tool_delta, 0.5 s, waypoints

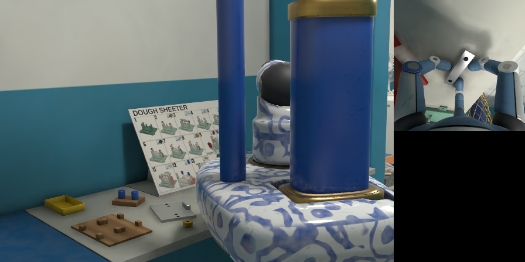R 446 408 1548, 0 100 1, 50 1 -87, 35, tips 0 -26 133, 22 13 132, -22 13 132. Base. Camera 407, 0 15 99, 100 3 0

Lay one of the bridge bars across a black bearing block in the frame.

R500500500500500500486t500507500i493495500m507496500 B500500500
